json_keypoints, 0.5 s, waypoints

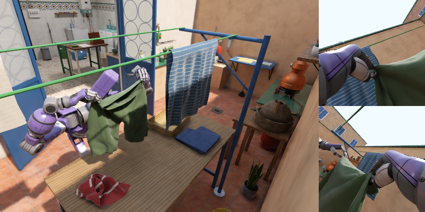R 440 -144 505, 39 75 -53, 25 47 85, 0, tips 15 49 120, 21 59 126, 2 55 125, -12 51 122. L 441 196 524, 78 -46 -43, -37 21 -90, 0, tips 18 -45 121, 21 -59 126, 5 -53 124, -13 -51 121. Base. Camera 1274 -602 995, -56 66 -50, 75 66 4
{"right": {"points": [394.0, -234.1, 568.3, 438.0, -148.4, 496.1, 442.9, -139.0, 513.1], "thumb": [14.9, 48.8, 119.9], "index": [20.9, 58.9, 126.0], "middle": [1.8, 54.9, 124.8], "ring": [-12.3, 50.5, 122.0]}, "left": {"points": [347.9, 251.3, 575.3, 437.6, 198.5, 514.7, 445.0, 194.3, 532.7], "thumb": [17.6, -45.5, 121.4], "index": [20.6, -58.8, 126.0], "middle": [5.3, -53.3, 123.7], "ring": [-12.6, -51.0, 121.3]}, "base": [0.0, 0.0, 0.000]}

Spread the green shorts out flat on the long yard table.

{"right": {"points": [388.8, -234.5, 570.2, 433.2, -148.8, 498.2, 438.1, -139.4, 515.2], "thumb": [20.3, 75.3, 103.7], "index": [19.6, 32.0, 113.0], "middle": [4.3, 43.5, 118.9], "ring": [-12.3, 51.3, 122.0]}, "left": {"points": [342.7, 251.6, 576.9, 432.6, 198.8, 516.7, 440.0, 194.6, 534.8], "thumb": [20.5, -75.9, 102.6], "index": [19.4, -33.2, 113.3], "middle": [5.2, -44.2, 118.8], "ring": [-12.6, -50.9, 121.3]}, "base": [-123.8, 0.1, -0.001]}
